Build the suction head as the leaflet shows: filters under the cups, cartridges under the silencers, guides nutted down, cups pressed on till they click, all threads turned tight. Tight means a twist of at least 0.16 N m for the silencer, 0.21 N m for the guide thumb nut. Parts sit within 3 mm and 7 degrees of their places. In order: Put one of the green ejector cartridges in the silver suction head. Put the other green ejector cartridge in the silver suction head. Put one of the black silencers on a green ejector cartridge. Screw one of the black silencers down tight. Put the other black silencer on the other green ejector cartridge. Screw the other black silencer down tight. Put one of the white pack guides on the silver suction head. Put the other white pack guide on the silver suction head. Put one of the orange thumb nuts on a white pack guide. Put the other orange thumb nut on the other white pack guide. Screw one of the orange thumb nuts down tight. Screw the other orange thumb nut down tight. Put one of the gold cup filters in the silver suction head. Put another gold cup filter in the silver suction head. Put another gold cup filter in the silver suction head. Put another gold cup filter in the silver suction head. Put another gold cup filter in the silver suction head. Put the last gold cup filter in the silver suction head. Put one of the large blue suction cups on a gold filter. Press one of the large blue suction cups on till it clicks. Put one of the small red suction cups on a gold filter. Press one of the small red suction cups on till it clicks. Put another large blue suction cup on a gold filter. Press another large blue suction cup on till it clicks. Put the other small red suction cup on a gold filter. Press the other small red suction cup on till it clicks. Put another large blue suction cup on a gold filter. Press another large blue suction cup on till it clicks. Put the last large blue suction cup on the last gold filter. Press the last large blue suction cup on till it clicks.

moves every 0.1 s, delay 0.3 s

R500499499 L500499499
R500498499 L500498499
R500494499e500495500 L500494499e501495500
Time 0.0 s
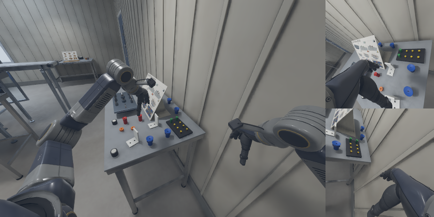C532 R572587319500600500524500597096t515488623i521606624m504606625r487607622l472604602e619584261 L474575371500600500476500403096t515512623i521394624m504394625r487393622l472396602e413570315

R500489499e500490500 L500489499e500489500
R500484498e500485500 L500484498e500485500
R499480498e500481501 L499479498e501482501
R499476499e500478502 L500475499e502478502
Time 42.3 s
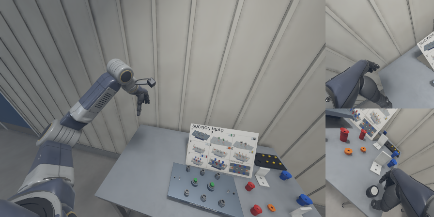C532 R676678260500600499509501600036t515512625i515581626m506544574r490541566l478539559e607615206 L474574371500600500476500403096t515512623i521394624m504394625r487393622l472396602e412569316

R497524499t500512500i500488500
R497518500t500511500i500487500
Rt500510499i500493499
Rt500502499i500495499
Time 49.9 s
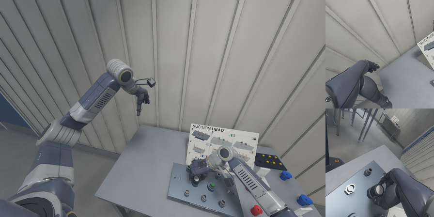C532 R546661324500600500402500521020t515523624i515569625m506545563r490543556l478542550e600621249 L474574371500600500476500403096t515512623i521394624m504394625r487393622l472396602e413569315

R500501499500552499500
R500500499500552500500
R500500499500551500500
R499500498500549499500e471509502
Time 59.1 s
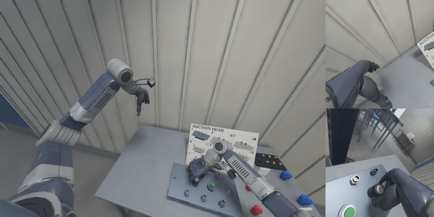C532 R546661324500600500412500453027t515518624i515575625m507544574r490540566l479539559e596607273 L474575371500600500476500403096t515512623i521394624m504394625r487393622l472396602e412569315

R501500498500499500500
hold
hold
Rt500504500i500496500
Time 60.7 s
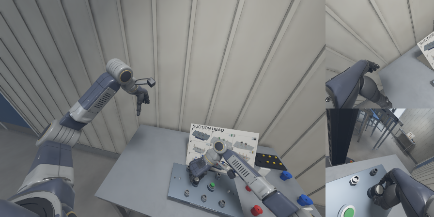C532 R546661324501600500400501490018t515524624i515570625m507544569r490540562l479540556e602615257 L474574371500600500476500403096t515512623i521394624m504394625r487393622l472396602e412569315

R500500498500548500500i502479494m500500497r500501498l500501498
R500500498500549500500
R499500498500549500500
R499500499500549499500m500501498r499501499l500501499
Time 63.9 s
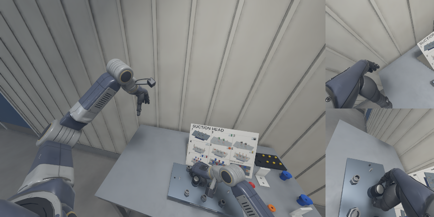C532 R546662324502600500421501561028t515517624i515576625m506544574r490541564l479539558e598624243 L474574371500600500476500403096t515512623i521394624m504394625r487393622l472396602e412569315

R499498499499448500500e495470553
R499498499500449500500
R500499499500449500500
R500499499500453500500e477475542
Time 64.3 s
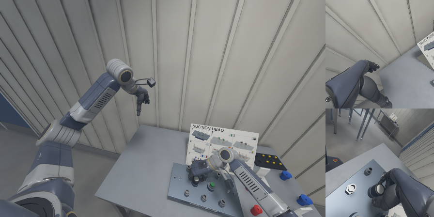C532 R546662324500600500401500487027t515518624i515576625m506544574r490540566l478539560e601611263 L474574371500600500476500403096t515512623i521394624m504394625r487393622l472396602e412569315

R500498499500471500500
R500499499500490500500
hold
hold
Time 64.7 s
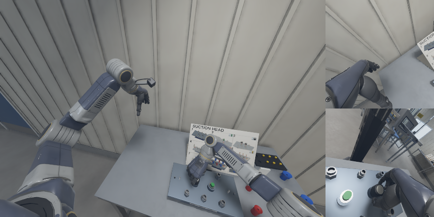C532 R546661324500600500433500425027t515518624i515576625m506544574r490540566l478539560e593602279 L474574371500600500476500403096t515512623i521394624m504394625r487393622l472396602e413569315

hold
hold
Rt500508500i500492500
R500500499500501500500t500503500i500497500
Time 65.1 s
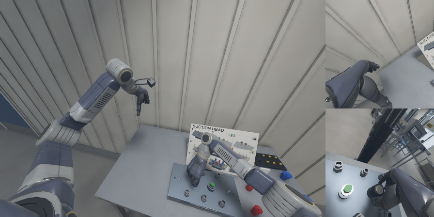C532 R546661324500600500436500423027t515518624i515576625m506544574r490540566l478539560e593602280 L474574371500600500476500403096t515512623i521394624m504394625r487393622l472396602e412569315

R500499498500502500500t500509498i500491498m500500498r500500498l501500499
R501499498500503500500t501515496i502485496m500500497r500500497l501500497
R501499499500508500500t501520495i502481495m500500497r500500497
R501499499500517500500m500500497r500500497l501500497
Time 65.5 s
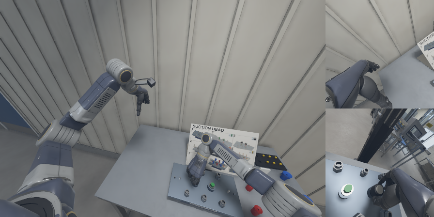C532 R546661324500600500435500424022t515522625i515573626m506544574r490540566l478539560e593602279 L474574371500600500476500403096t515512623i521394624m504394625r487393622l472396602e413569315

R500499498501531500500i502481495m500500497r500500497
R500499498501543500500t503518495m500500497r500500497l500500498e520520463
R501499499501549501500t503519495m500500497r500500497l500500498
R501500499500550501500m500500497l500500498
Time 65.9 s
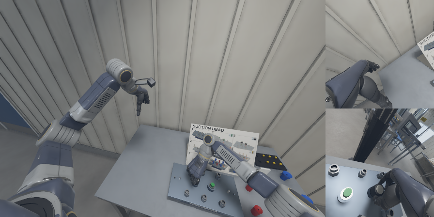C532 R546661324501600500421500438019t514524624i515570625m506544570r490540562l479539556e597606273 L474574371500600500476500403096t515512623i521394624m504394625r487393622l472396602e413569315

R500500499500550500500m500500497r500501498l500501498e504524454
R500500499500551500500
R500500499500550500500t504519495m500501498r500501498l500501498
R500500498500550500500
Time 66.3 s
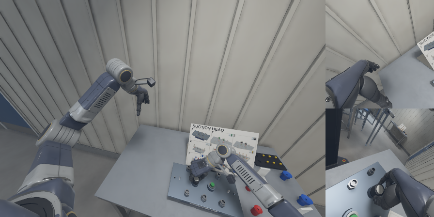C532 R546661324500600500400500498018t514524624i515570625m506544566r490540559l479540554e601615258 L474574371500600500476500403096t515512623i521394624m504394625r487393622l472396602e412569315

R500500499500550500500
R500499499500550500500m500500499r499502499l500501499
R500499499500550499500
R500499499500550499500
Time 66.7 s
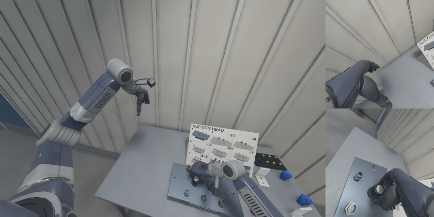C532 R546662324500600500434500575019t515524624i515570625m506545564r491541557l478541551e593629235 L474574371500600500476500403096t515512623i521394624m504394625r487393622l472396602e413569315

R500499499500549500500e468510505
R500500499500547499500
R500500498499547499500
R500500499499547499500e502492545
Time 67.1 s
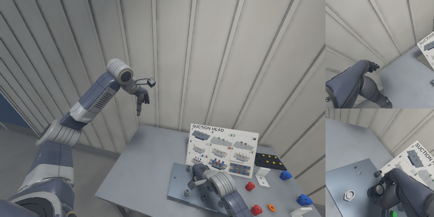C532 R546661325499600500504500600019t515523624i515570625m506545563r490542556l478542551e575637231 L474574371500600500476500403096t515512623i521394624m504394625r487393622l472396602e413569316

R500499499500549499500
R500499499500547499500
R500499499500529500500
R500498499500510500500
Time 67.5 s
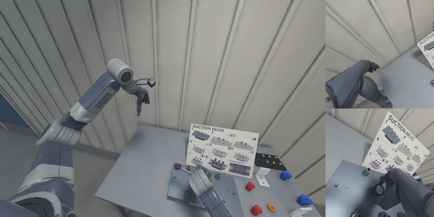C532 R546662324500600500568500573019t515523624i515570625m506545563r490542556l478542551e573635247 L474575371500600500476500403096t515512623i521394624m504394625r487393622l472396602e413569315

hold
hold
hold
hold
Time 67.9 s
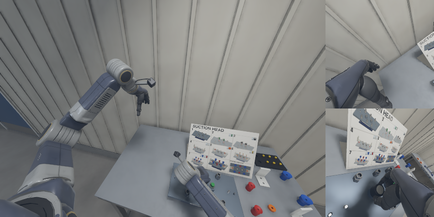C532 R546662324500600501590500544019t514524624i515570625m506545563r490542556l478542551e570633254 L474575371500600500476500403096t515512623i521394624m504394625r487393622l472396602e413569315

hold
R501498499
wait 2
R501498499500498500500t502510498i501491498
R501499499500494500500t499500500i500499500e505499499
R501499498500483500500t500499500i500501500
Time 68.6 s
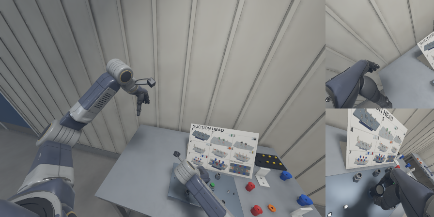C532 R546662324500600501590500544019t515524624i515570625m506545563r490542556l478542551e570633254 L474574371500600500476500403096t515512623i521394624m504394625r487393622l472396602e413569315

R501500498500466500500t500498500i500503500
R501501498499455500500t500498500i500503500e507510458
R500500498500454500500
R500499498501456501500t499498500m500500502r500499501l500499501e499506464
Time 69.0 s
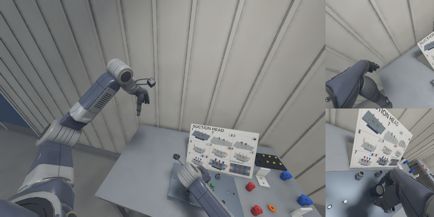C532 R547662324500600500573500568023t515521624i515572625m506545563r490542556l478542551e573635246 L474575371500600500476500403096t515512623i521394624m504394625r487393622l472396602e413569315

R500499499501457501500t500498500i500501500m500499506r500497503
R500500499500456500500i500501500m500500506r500498506l501498505
R500500499500454500500i500501500m500500506l501499504e533489500
R501500499500452500500m500500505l501498504
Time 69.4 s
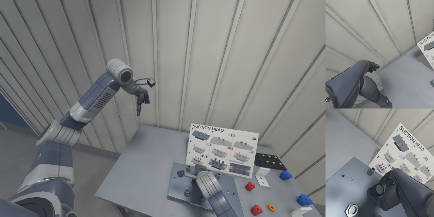C532 R546661324500600500514500599026t515519624i515574625m506544565r490541557l478541552e574638231 L474574371500600500476500403096t515512623i521394624m504394625r487393622l472396602e413569316

R501500498500450500500m500499504r500500502l501499503
R501500498500450501500m500500503r500500502
R501499499499450501500r500500502l500500502
R500499499499450501500m500500501r500500502
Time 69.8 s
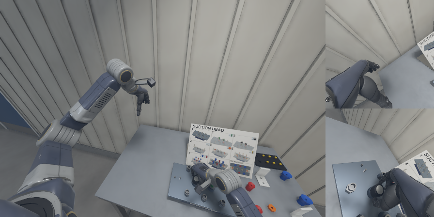C532 R546662324501600500453500588027t515518624i515575625m506544572r490540562l479539556e586633232 L474574371500600500476500403096t515512623i521394624m504394625r487393622l472396602e413569315

R499499499500450501500r500500502l500500501
R499498499500450501500l500500501
R499498499500450500500
R499499500500450500500
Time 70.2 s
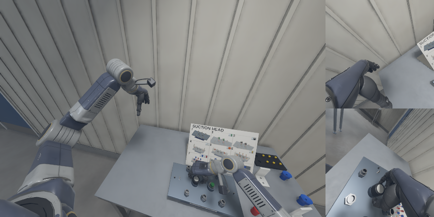C532 R546662324501600500403501522027t515518624i515576625m506543574r490540565l479539559e602618251 L474574371500600500476500403096t515512623i521394624m504394625r487393622l472396602e412569315

R500499499500450500500e483472549
R500498499500462500500
R500499499500482500500
hold
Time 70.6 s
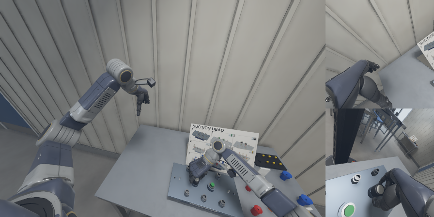C532 R546662324500600500414500448027t515518624i515576625m506543574r490540566l478539559e598607271 L474574371500600500476500403096t515512623i521394624m504394625r487393622l472396602e412569315

hold
hold
R500499499
hold
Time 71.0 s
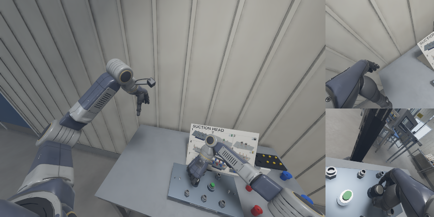C532 R546661324500600500424500435027t515518624i515576625m506543574r490540566l478539559e596604275 L474574371500600500476500403096t515512623i521394624m504394625r487393622l472396602e413569315

R499500499
hold
hold
hold
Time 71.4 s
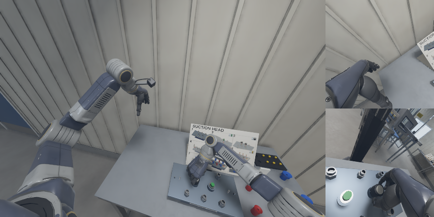C532 R546661324500600500424500436027t515518624i515576625m506543574r490540566l478539559e596604275 L474574371500600500476500403096t515512623i521394624m504394625r487393622l472396602e413569315

Rt500508500i500492500
R500500499500501500500t500503500i500498500
R500500499500502500500t501509499i501492499m500500498r500500499l501501499
R500499499500503500500t501516497i502485497m500500497r500500497l501501497
R500499499500508500500t501520495i502481495m500500497
R501499498500517500500t502519495m500500497r500500497l501500497
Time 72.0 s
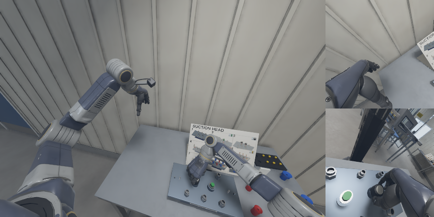C532 R546662324500600500423500436022t515521624i515572625m506543574r490540566l478539559e596605275 L474574371500600500476500403096t515512623i521394624m504394625r487393622l472396602e412569315

R501500498500532500500t502521495i502481495m500500497r500500497e514514473
R500500498500546500500m500500497l500500498
R500500498501552500500m500500497r500500497l500500498
R501500498501553500500t503520495m500500497l500500498e505526450
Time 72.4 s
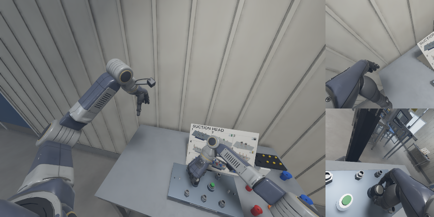C532 R546662324500600500412500453019t514523624i515570625m506543570r490540562l479539556e599608268 L474574371500600500476500403096t515512623i521394624m504394625r487393622l472396602e413569315

R500500499500553500500i503480495m500500497r500501497l500501498
R500500499500553500500
R500500498500553500500m500501498r500501498l500501499
R500500498500553500500
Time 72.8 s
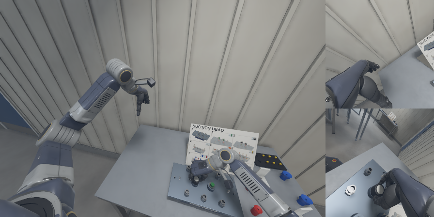C532 R546662324501600500404500529018t514524624i515571625m506543566r490540559l479540553e602620247 L474574371500600500476500403096t515512623i521394624m504394625r487393622l472396602e412569315

R499500499500553500500
R499500499500553499500m500501499r500501499l500501499
R500500499500552499500
R500500499500551499500
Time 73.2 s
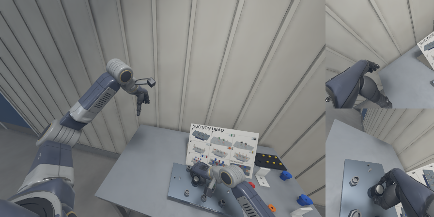C532 R546662324499600500455500589019t515524624i516571625m506544564r490541557l478541552e587633232 L474574371500600500476500403096t515512623i521394624m504394625r487393622l472396602e412569315

R500500498499550499500r499502499e493499529
R500500498499549499500
R500500499500551499500
R500499499500549499500
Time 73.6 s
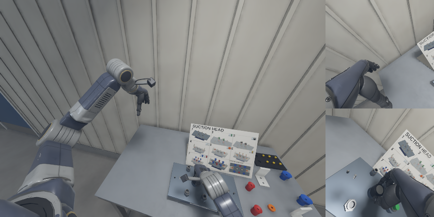C532 R546662324499600500532500595019t514524624i516570626m506545563r490542556l478542551e574637236 L474574371500600500476500403096t515512623i521394624m504394625r487393622l472396602e413569316

R500499499499531499500
R500499499499511499500
Rt504520494
hold
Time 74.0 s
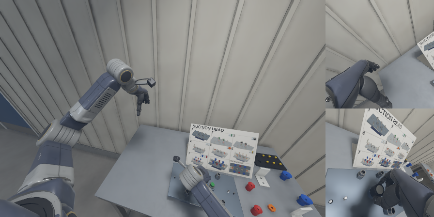C532 R546662324499600501586500551020t514523624i516570626m506545563r490543556l478542551e571634252 L474574371500600500476500403096t515512623i521394624m504394625r487393622l472396602e413569315

hold
hold
R500499499500498500500t502510498i501490498
R500499499500494500500t499500500i500499500e505499498
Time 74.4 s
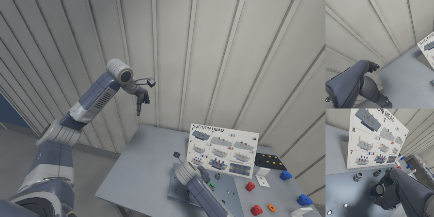C532 R546662324500600501588500547020t515523624i516570625m506545563r490543556l478542551e570633253 L474574371500600500476500403096t515512623i521394624m504394625r487393622l472396602e413569315

R501500499500481500500t500499500i500501500
R501501499499462500500t500497500i501502500
R501501497499452500500t500497500i501504500e506510455
R500499497500451500500t499496500i500504500
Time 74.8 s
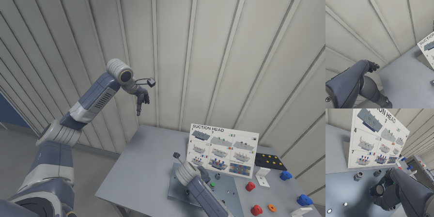C532 R546662324500600500584500554021t515522624i515571626m506545563r490543556l478542551e573634250 L474574371500600500476500403096t515512623i521394624m504394625r487393622l472396602e413569315

R500499498501452501500m500499502r500499501l500499501e501504466
R500499499501452501500t500499500m500499505r500499502l500500503
R500500500501451500500i499500500m500498507r500498506l500499504
R500500499500448500500m500499507r500499504l501498506
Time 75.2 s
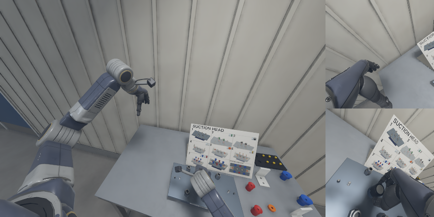C532 R546662324500600499538501593026t515519624i516575626m506545563r490543556l478542551e574637236 L474574371500600500476500403096t515512623i521394624m504394625r487393622l472396602e413569315

R501501498499446501500m500500506r501497504
R502500498499445501500r501498504l501500502
R502499499500445501500r500499503l501500502
R500499499500446501500m500500501
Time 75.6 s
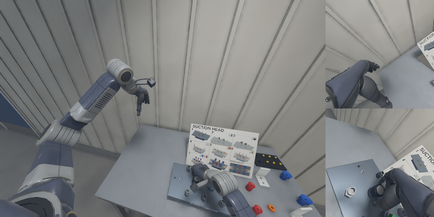C532 R546662324501600500464501593027t515518624i515576626m506543570r490541561l478540555e585634232 L474574371500600500476500403096t515512623i521394624m504394625r487393622l472396602e413569315

R499498499499446501500r500501501
R499498500499445501500r500501501
R499498500500445501500r500501501e493469555
R499498499500446501500
